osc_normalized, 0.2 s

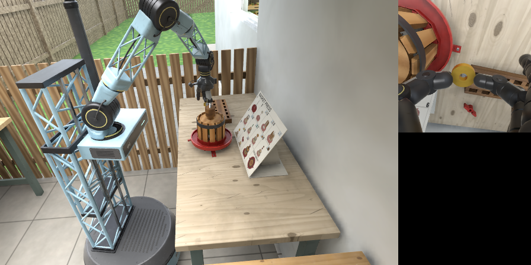R 485 426 181, 0 2 -100, -35 93 2, 30, tips 0 -30 158, 30 94 176, 0 24 160, -30 99 175. Base. Camera 641 -891 829, -14 83 -54, 99 12 -6

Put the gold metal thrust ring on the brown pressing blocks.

[0.057, -0.233, 0.268, -0.002, -0.001, -0.012, 0.79, 0.000, 0.000, 0.000, 0.000, 0.000, 0.000, 0.000, 0.000, 0.000, 0.000, 0.000, 0.000, 0.000, 0.000, 0.000]
